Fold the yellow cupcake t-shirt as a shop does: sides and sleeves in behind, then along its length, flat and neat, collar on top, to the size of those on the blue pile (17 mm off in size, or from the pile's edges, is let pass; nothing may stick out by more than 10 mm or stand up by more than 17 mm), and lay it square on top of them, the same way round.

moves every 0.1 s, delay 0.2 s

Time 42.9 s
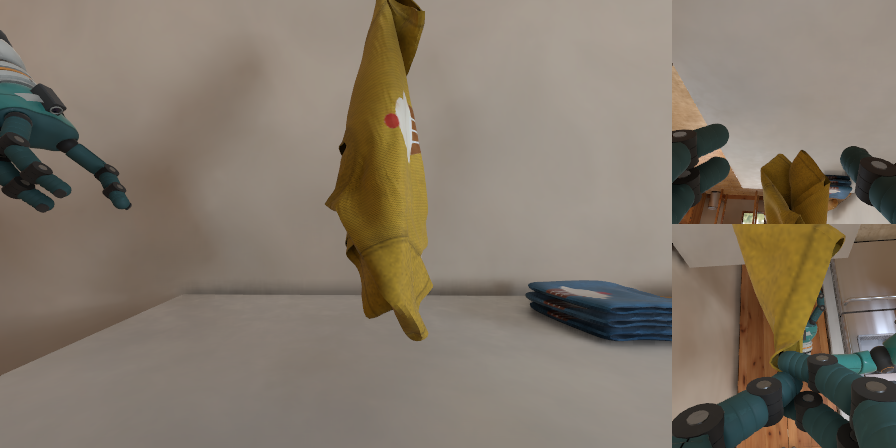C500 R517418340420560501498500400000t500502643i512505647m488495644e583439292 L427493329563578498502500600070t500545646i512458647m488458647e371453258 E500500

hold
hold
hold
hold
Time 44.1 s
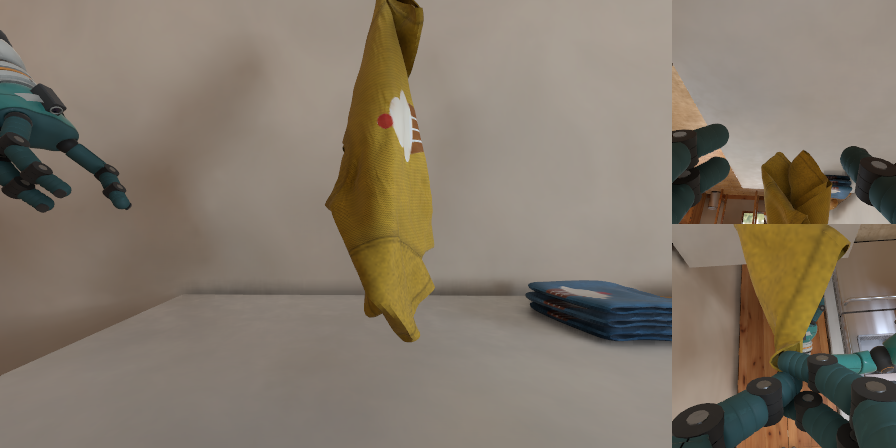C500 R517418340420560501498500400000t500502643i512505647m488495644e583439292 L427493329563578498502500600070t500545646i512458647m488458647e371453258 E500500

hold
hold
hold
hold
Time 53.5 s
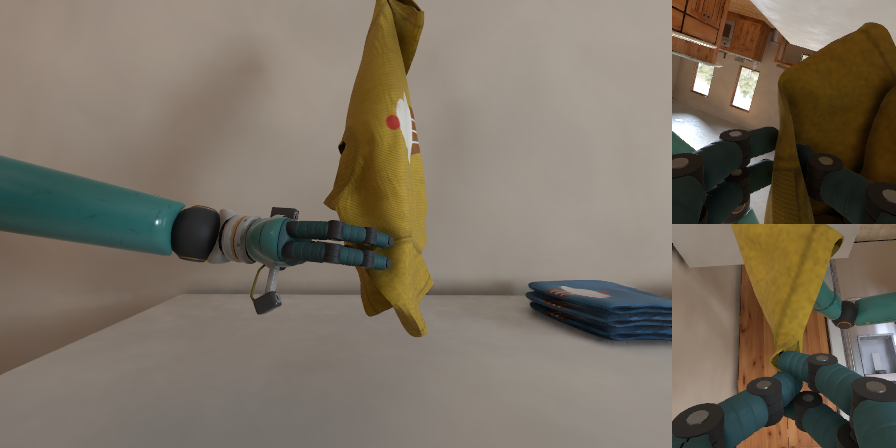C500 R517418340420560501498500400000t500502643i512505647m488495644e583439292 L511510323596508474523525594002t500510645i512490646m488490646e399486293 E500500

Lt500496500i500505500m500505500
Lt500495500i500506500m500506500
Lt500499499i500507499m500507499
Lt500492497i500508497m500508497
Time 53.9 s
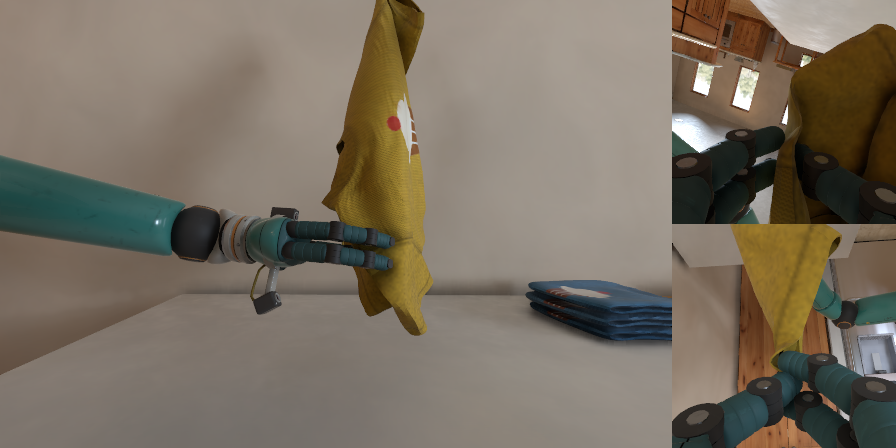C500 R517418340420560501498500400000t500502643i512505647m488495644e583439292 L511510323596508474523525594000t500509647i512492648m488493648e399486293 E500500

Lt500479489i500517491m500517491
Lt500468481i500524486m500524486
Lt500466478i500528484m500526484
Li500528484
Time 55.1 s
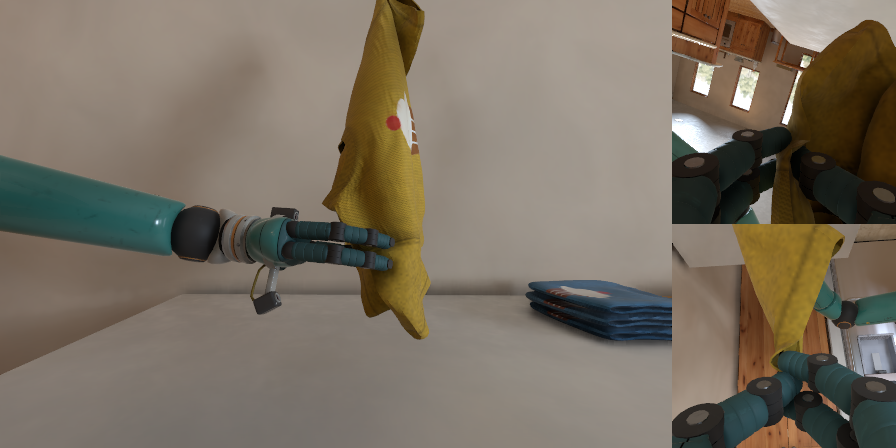C500 R517418340420560501498500400000t500502643i512505647m488495644e583439292 L511510323596508474523525594000t500507646i512496647m488495647e399486293 E500500

hold
hold
hold
hold
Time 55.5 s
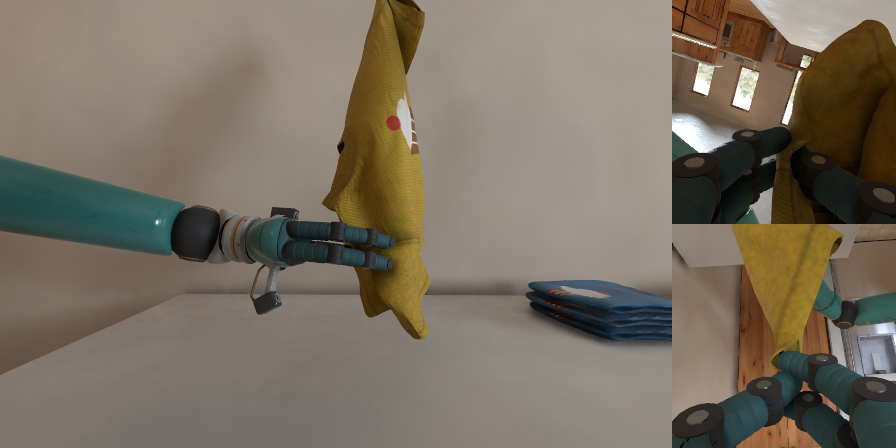C500 R517418340420560501498500400000t500502643i512505647m488495644e583439292 L511510323596508474523525594000t500507646i512496647m488495647e399486293 E500500

R504502500 L493495500501499503500
R508504500 L486491501503499506500
R511505499 L482488501504499507500
R512506499 L481487501504498507500
R512507499 L480485501504498508500
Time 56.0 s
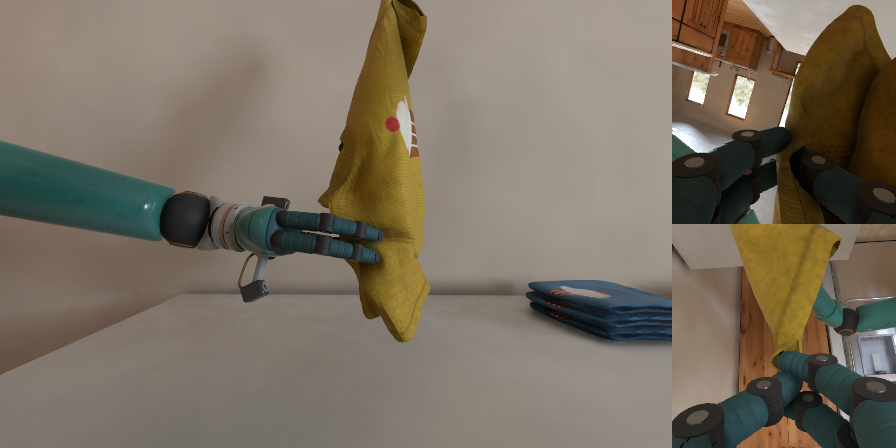C500 R520419340420560502498500400000t500502643i512505647m488495644e584440292 L507507323596514475521524595000t500507646i512496647m488495647e397482291 E500500

R513508499 L479484501505498509500
R514508499 L479482501506498510500
R514509500 L479481501506498510500
R514510499 L479480502505498510500
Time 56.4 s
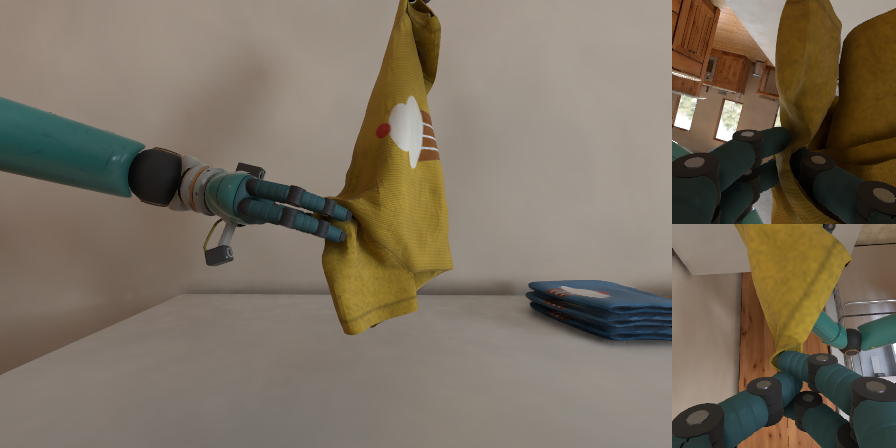C500 R525423340420560501498500400000t500502643i512505647m488495644e589443292 L498501324594527480515519597000t500507646i512496647m488495647e390471287 E500500

R515511499e516507494 L479480502505498511500
R515511499e514507496 L480478502506498512500
R515512499e514509495 L482477502507497512500
R514512499e512510497 L486476503507497512500
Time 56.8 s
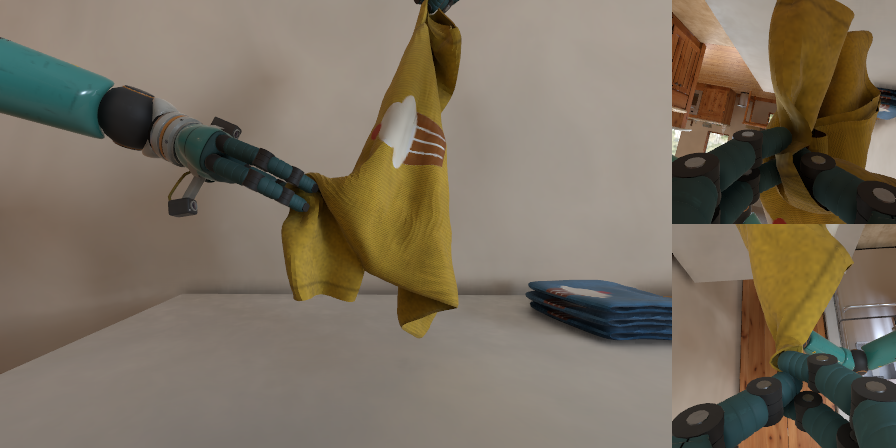C500 R532427339420560502498500400000t500502643i512505647m488495644e595446290 L488492325589544486509513599000t500507646i512497647m488495647e386459281 E500500

R514514499e513510496 L489477502506497512500
R513513498e514510494 L493474503507497513500i500524486
R513515498 L496475502507497513500
R512514499 L499474502507497513500e510474495
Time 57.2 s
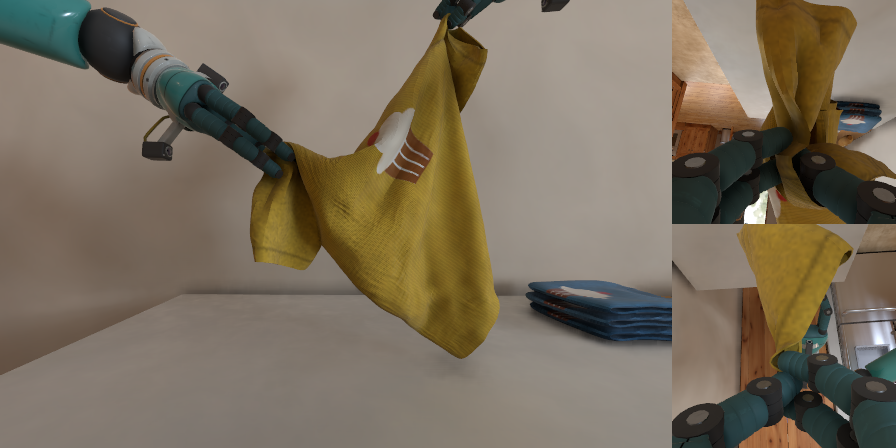C500 R538433339420560502498500400000t500503643i512505647m488495644e600451288 L482482326580560495503504600000t500507646i512497647m488495647e384448275 E500500

R511513499 L501473503507497513500
R511515498 L502473503506497513500
R511517499 L502474503506496512500
R510516499 L502474503506496512500
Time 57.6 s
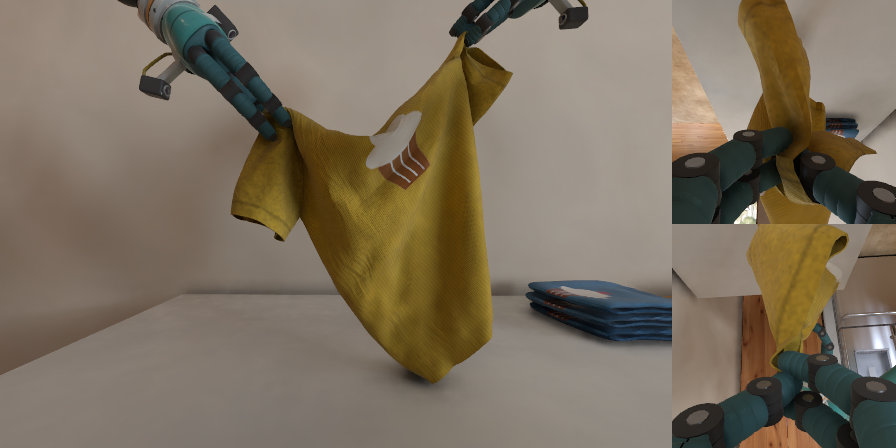C500 R543439338420560502498500400000t500503643i512505647m488495644e606455286 L481471328567574506498494600000t500507646i512497647m488495647e389437273 E500500

R509516498 L502474502506496512500
R508516498 L502474503506497512500
R508516498 L503475503506497511500e518485503
R507515498 L503476503505497510500e518490506
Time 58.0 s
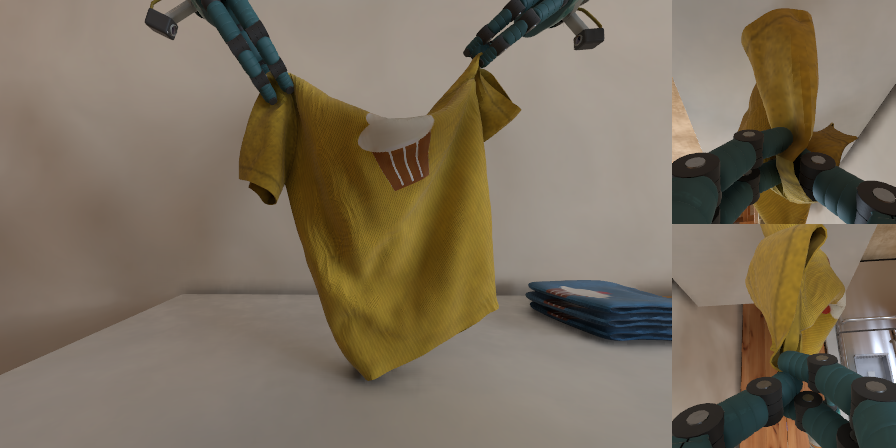C500 R547446338420560501498500400000t500503643i512505647m488495644e611460284 L482460329552584516495484599000t500507646i512497647m488495647e395428272 E500500

R506515498 L503477503505497510500e519491506
R505515498 L503478503505497510500e519492506
R505514498 L504479502505497509500e519492506
R505513498 L503481503504498508500e519494506
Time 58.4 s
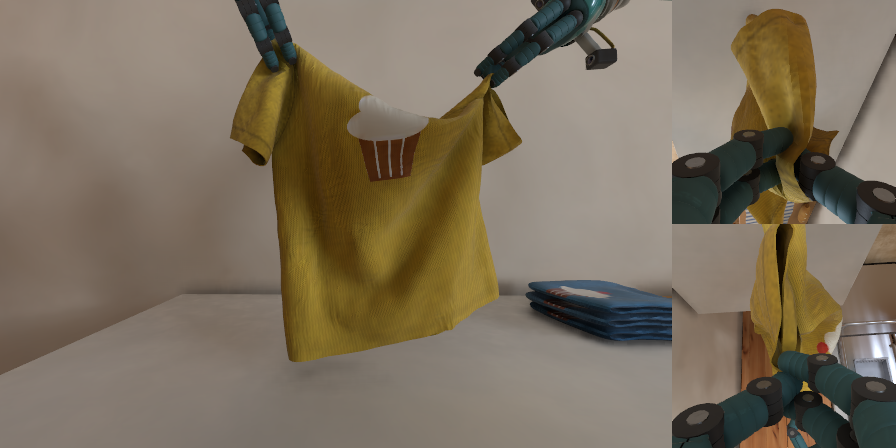C500 R550453337420560501498500400000t500503643i512505647m488495644e615465281 L483449331537589525494476597000t500507645i512497646m488495647e404422274 E500500

R504512498 L503482503504498508500e518495506
R503511499 L503484502504498507500
R502509499 L503486502504498506500
R501507499 L502492501502499504500
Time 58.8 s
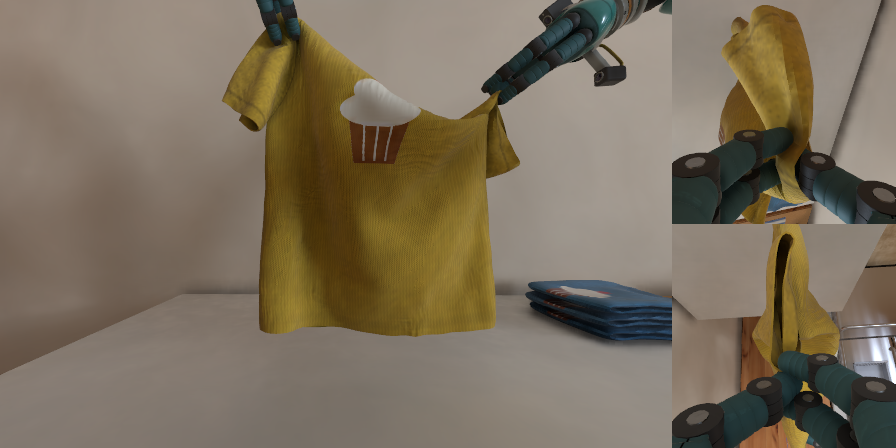C500 R552459336420560501498500400000t500503643i512505647m488495644e618468278 L484441332525591532494469595000t500507645i512497646m488495647e412420277 E500500

hold
hold
hold
hold
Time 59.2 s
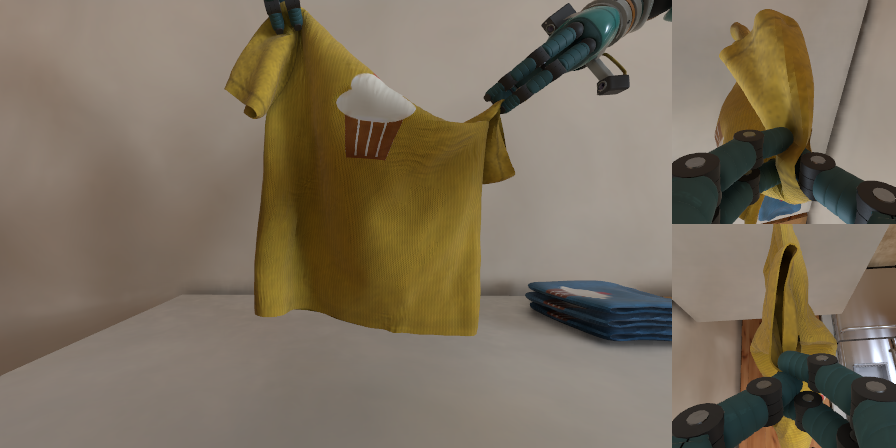C500 R552461336420560501498500400000t500503643i512505647m488495644e619469277 L484438333520592534494466594000t500507645i512497646m488495647e416417277 E500500

R496505500
R490510499
R487513498
R486515498
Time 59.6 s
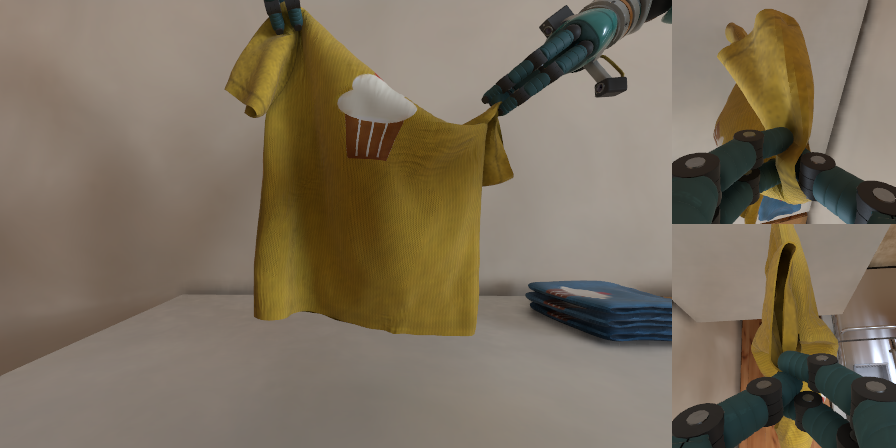C500 R551462336420560501498500400000t500503643i512505647m488495644e619470277 L484438333520592534494466594000t500507645i512497646m488495647e416417277 E500500

R484517498
R482518498
R481519498
R480520498e500508500
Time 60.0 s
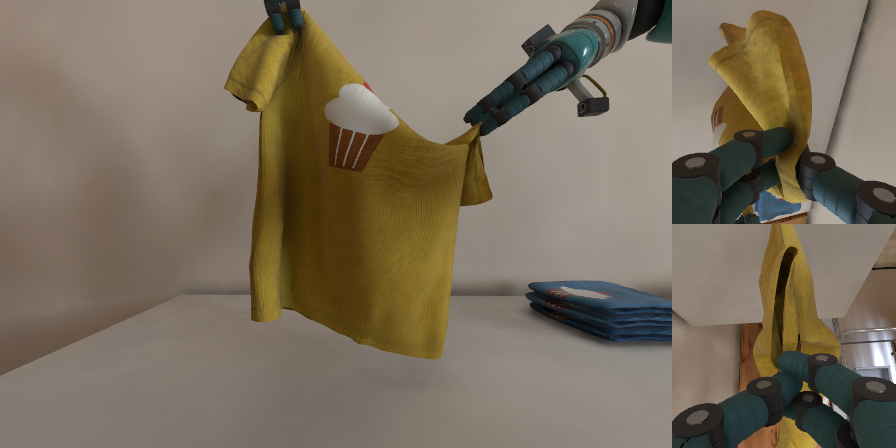C500 R544469335420560501498500400000t500503643i512505647m488495644e620473277 L484438333520592534494466594000t500507645i512497646m488495647e416417277 E500500

R479520498e499507501
R479521499e498509502
R478522499
R478521499500500501500
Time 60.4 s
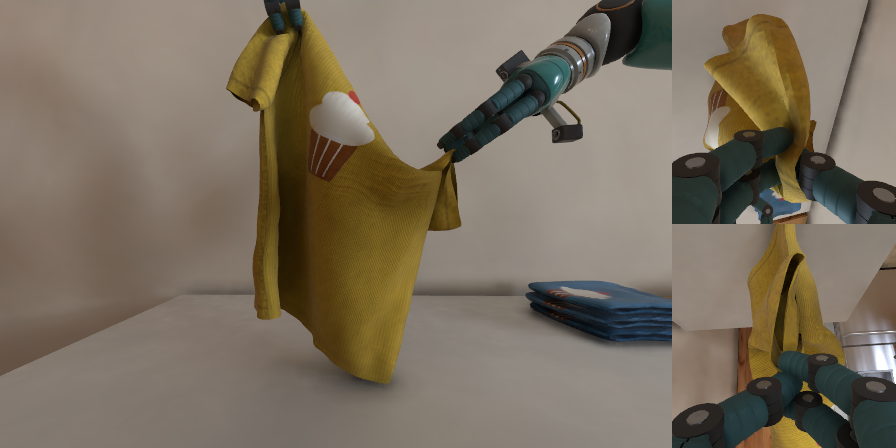C500 R535478334420560501498500400000t500503643i512505647m488495644e619477277 L484438333520592534494466594000t500507645i512497646m488495647e416417277 E500500

R479520499500500503500
R479520499500500504500
R481520499500500504500
R482518499500500504500
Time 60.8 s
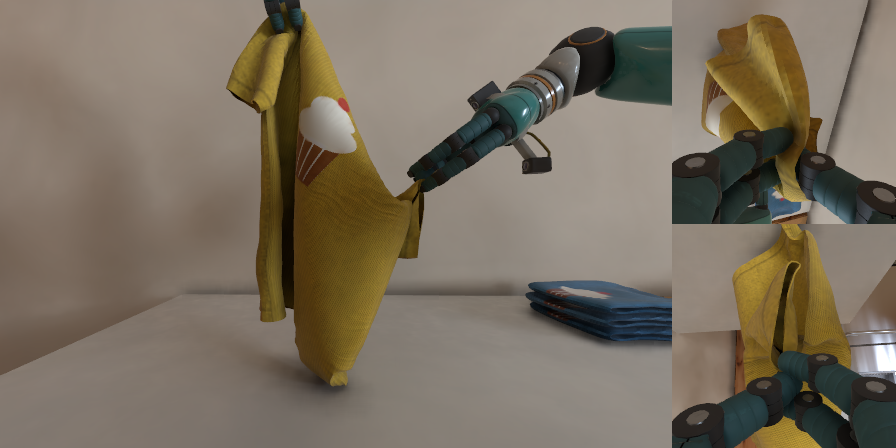C500 R526487333418558501498500400000t500503643i512505647m488495644e617483279 L484438333520592534494466594000t500507645i512497646m488495647e416417277 E500500

R483516500500500504500
R484515500501500504500
R486513500500500503500e497509501
R488511500500500503500
